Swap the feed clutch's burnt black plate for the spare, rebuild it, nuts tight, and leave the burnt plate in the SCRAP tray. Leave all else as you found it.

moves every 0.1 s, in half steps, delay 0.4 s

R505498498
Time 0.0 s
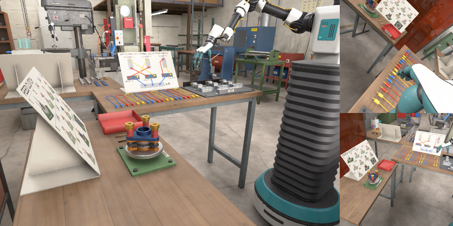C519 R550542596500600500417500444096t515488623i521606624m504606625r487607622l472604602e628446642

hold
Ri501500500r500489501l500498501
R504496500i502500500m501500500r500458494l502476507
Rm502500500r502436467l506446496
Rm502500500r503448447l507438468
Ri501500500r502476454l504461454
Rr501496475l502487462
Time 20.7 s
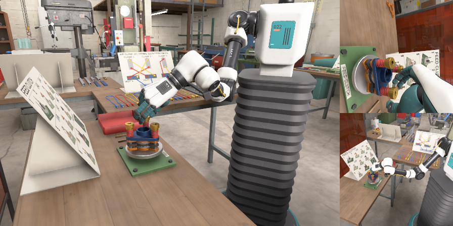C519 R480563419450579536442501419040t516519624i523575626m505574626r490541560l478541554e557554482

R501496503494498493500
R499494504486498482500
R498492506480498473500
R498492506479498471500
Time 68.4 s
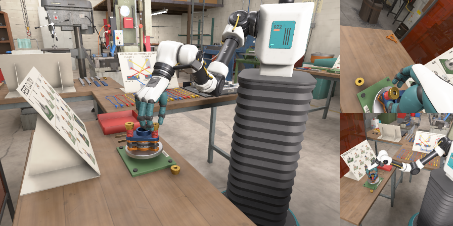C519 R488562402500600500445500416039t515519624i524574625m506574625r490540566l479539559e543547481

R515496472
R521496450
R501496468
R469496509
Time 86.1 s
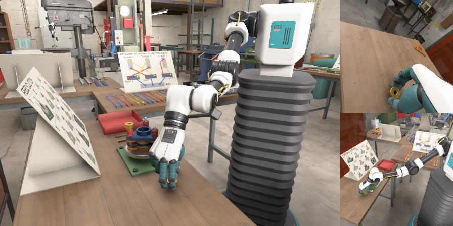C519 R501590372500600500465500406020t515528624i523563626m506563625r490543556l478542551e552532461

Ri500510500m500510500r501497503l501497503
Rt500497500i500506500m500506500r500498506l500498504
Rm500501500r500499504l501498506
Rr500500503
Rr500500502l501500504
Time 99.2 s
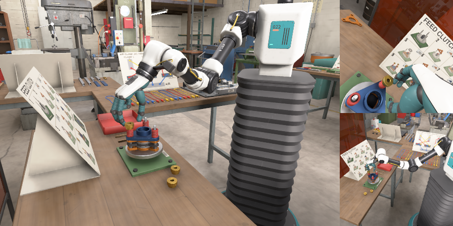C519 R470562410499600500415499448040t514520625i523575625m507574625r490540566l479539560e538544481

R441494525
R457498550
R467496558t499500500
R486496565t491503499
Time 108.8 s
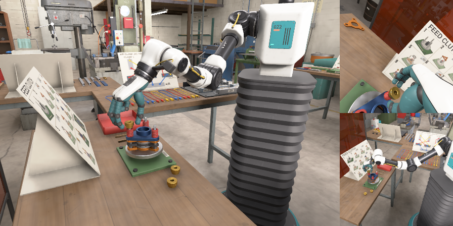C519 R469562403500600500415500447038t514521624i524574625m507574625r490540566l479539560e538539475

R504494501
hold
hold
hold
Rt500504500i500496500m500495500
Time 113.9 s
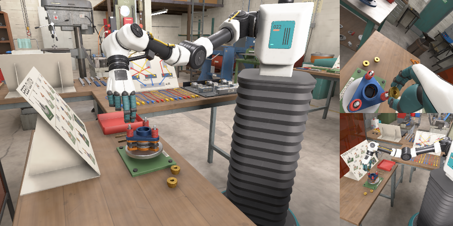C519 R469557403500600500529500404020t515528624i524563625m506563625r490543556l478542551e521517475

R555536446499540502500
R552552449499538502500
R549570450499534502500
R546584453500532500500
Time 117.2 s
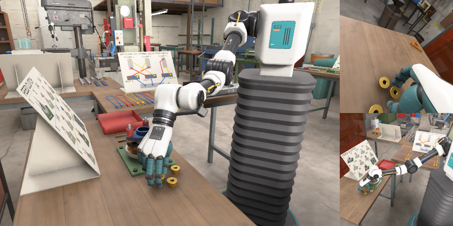C519 R493590376500600500465500406038t515520624i524573625m507573625r490540566l478539559e547532464

hold
hold
hold
Ri500501500
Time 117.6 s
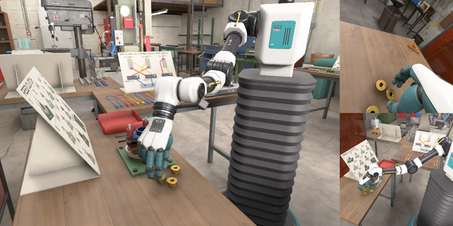C519 R493584376500600500465500406038t515520624i524573625m507573625r490540566l478539559e547533464

Rt500496501i499506502m499495497
R504494501t500486502i497517502m498480485
Rt500475500i495526500m499474468
Rt500473498i494525497m501477456
Rt500480497i494516496m501488468
hold
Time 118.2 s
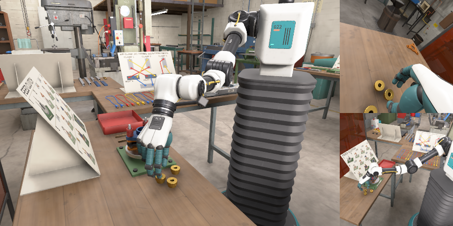C519 R493583377500600500465500406039t515519625i524575626m506572625r490540566l478539559e547533464

Rm500499494
Rm500501496
R501492503t500504501i500493502
R497464514500502500500t500516501i500481502
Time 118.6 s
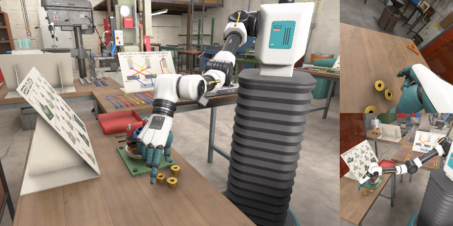C519 R493583377500600500465500406068t515491624i517603625m506544581r490540566l478539559e547533464

R491430529500506500500t500516501
R488408538500508500500t500513500i500488500
R487404540500508500500t500505500
R484406543502508501500t500503500i500498500
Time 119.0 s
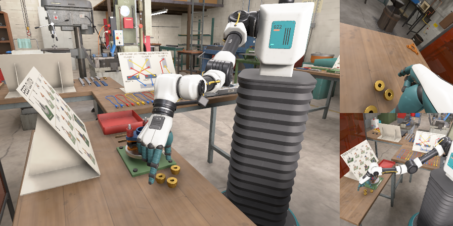C519 R493583377500600500466500406071t515488623i515604624m506544575r490540566l478539559e547533464

R480416552502510501500t500510500i500492500m500500498r500500499l501500499
R472444566501514498500t500504500i500497500m500500499r500500501l501500500
R466476583501516498500t500511500i500490500m500500498r500500499l500500499
R462500593503518499500t500498500i500503500m500500501r500500501l500500501
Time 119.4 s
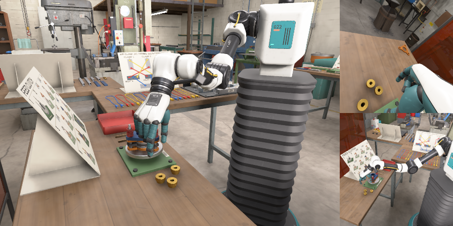C519 R491567383500600499461499408045t515505624i515586625m506544575r490540566l478539559e545537468

R463508591500518500500
R477508560500512500500
R493502523
hold
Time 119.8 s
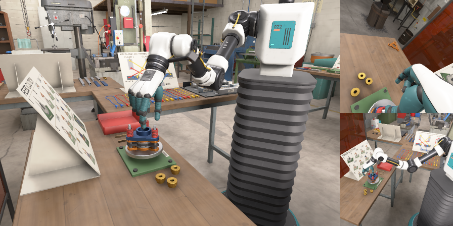C519 R485556396500600500453500412035t515512624i515581625m506544573r490540566l479539559e540540475

hold
hold
R501516503
R501536503
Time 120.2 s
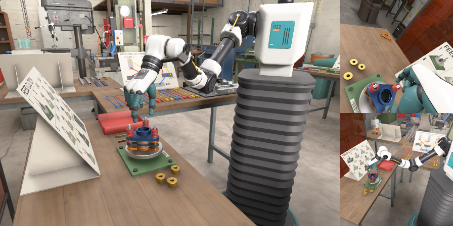C519 R479558409500600499445499416039t515510624i515584625m506544574r490540566l479539560e535545486

R503546503
R504540500
R503530499
R502518501
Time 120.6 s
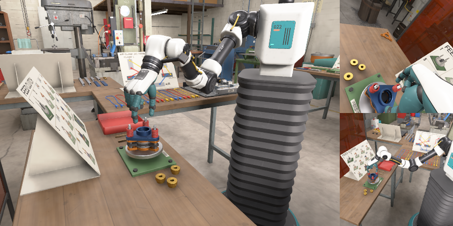C519 R479559408500600500446500416039t515510624i515584625m506544574r490540566l479539560e535545486

R502506501
hold
hold
hold
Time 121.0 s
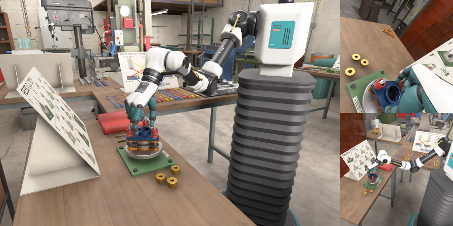C519 R479568408500600500446500416039t515510624i515584625m506544574r490540566l479539560e537548488

Rt500512500i500488500
hold
Rt500512500i500488500
Rt500502500i500488500
Rt501508498i501490498m500500499r500500499l500500499
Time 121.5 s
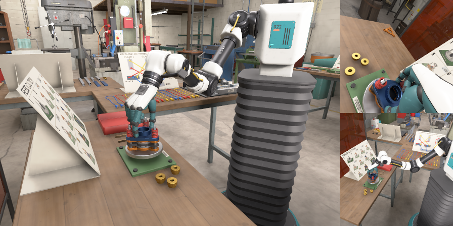C519 R479569408500600500446500416039t515510624i515584625m506544574r490540566l479539560e538548488

Rt502519496i503480495m500500497r500500497l500500497
Rt503529492i504473491l501500497
Rt502528493m500500497r500500497
Rt502530492i503471491m500500497r500500497l501501497
Rm500500497
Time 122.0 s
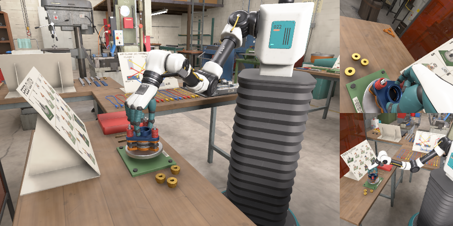C519 R479569408500600500446500416026t515518624i515573626m506544574r490540566l479539559e538548488

Rm500500497r500500497
Rt503529492m500500497r500500497l500500498
hold
R503488503m500500497r500501497l500500498
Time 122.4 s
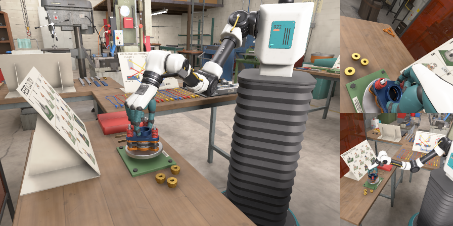C519 R479569408500600500446500416024t515519624i515573625m506544570r490540562l479539555e538548488

R503474503
R502452501m500500497l500501499
R502428501
R508418495m500501498r499501499l500501499
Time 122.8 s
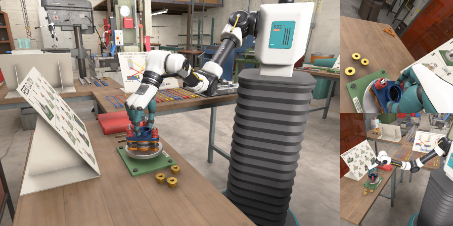C519 R479569408500600500446500416024t515519624i515573625m506544566r490540559l479540553e538548488

R519422484500498500500
R539442459500494500500
R559470435500490500500r500502499l500501499
R577496418500486500500
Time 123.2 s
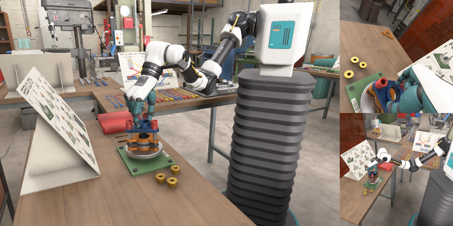C519 R479561408500600500446500416024t515519624i514573626m506544563r490541557l479541552e536546487

R580506415500486500500
R575524422499488502500
R568544430499488502500
R561562436500488500500
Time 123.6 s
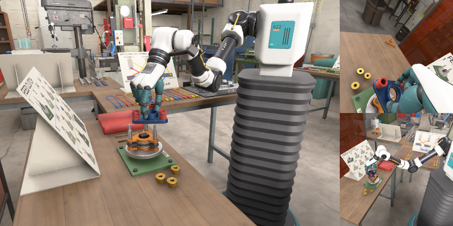C519 R488552398501600500450500414025t515519624i514573625m506545563r490542556l478542551e540542477

R555570440500490500500
R555576442499492502500
R556578442497492501500
R546572453497492501500t501529492
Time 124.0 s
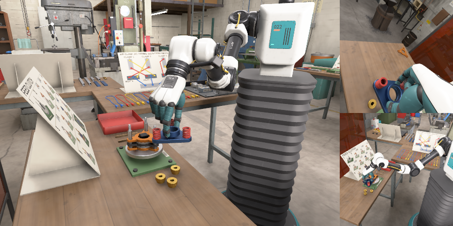C519 R502560382500600501458501409025t515519624i514573625m506545563r490543556l478542550e552539467

R528564472
R512550492
R504534501
R501516503
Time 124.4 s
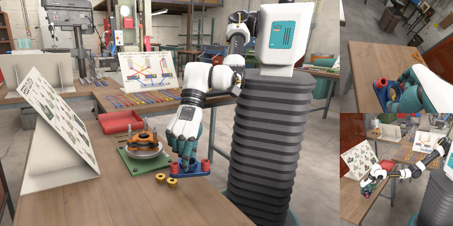C519 R513577370500600501464501407025t515519624i514573625m506545563r490543556l478542550e559537462

hold
hold
hold
R502496501t500515497i502485497
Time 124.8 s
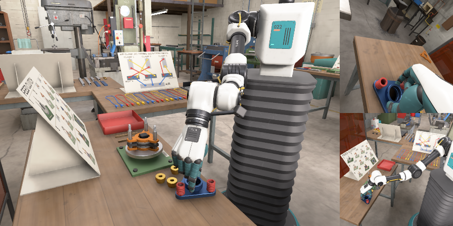C519 R515588367500600500465500406025t515519624i514573625m506545563r490543556l478542550e561536460

Rt501500500i500500501
Rt500498500i500502500
Rt500496500i500504500
R503498503t500491500i500510499m500499503r500499502l500499501
Rt500490499i500511499m500499507r500496504l501498505
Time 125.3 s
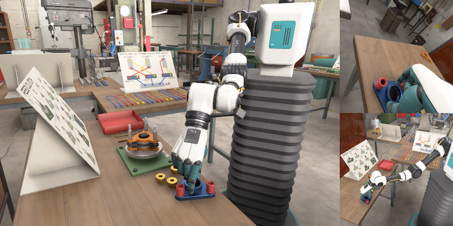C519 R515588367500600500465500406025t515519624i514573626m506545563r490543556l478542550e561535460

Rt500494500i501507500m500499509r500499505l500498504
Ri501502500r500499503l501498504
Rt500501500m500500505r500501505l500499504
Ri500499500
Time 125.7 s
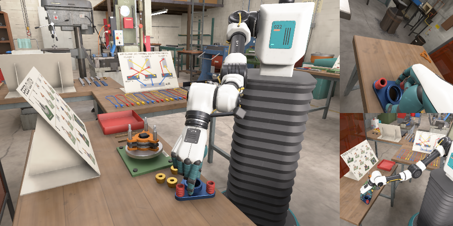C519 R515588367500600500465500406035t515512625i514581626m506544564r490543557l478541551e561535460

Rm500500502l500501503
Rr500500502l501500502
R502476501
R502444501r500499501
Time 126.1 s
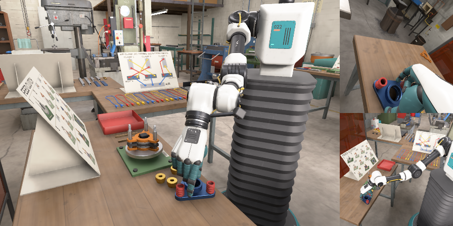C519 R515588367500600500465500406041t515509624i515585625m506543573r490541562l478539557e561535460

R504436501r500499501
R504462501
hold
hold
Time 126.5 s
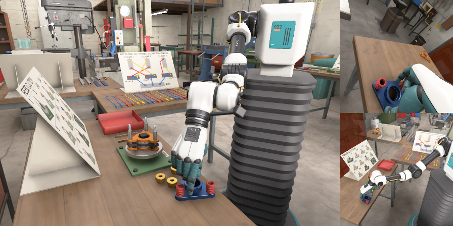C519 R515585367500600500465500406040t515509624i515585625m506543574r490541565l479539559e561536460

hold
Rt500498501i501503501m500500505r500500501
Rt500491501i502510501m499501521r500498512l500499504
Rt500484500i504517500m498529544r498508537l500501526
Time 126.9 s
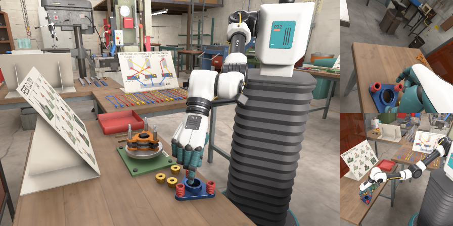C519 R515579367500600500465500406040t515509624i515585625m506543574r490540566l479539559e561535460

Rt500482498i505517498m498555545r497539554l497524546
Rt500487498i502511498m499553529r497565542l492558540
Ri502505499m500538508r498552520l492564517
Rm500517500r501528501l496543498
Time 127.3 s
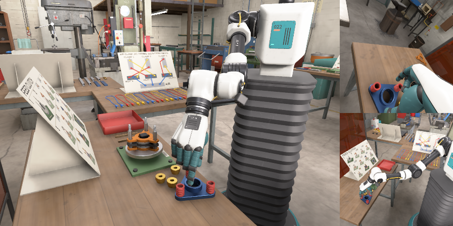C519 R515579367500600500465500406048t515504625i516591626m505543587r490538573l479538562e561535460

Rr501513498l500517494
Rt501502501i501498501m500500499r501506499l501503499
R495488513500510500500t500509502i501488501m500489500r500491499l500491504
R480476529500524500500t500511502m500488500r500489500
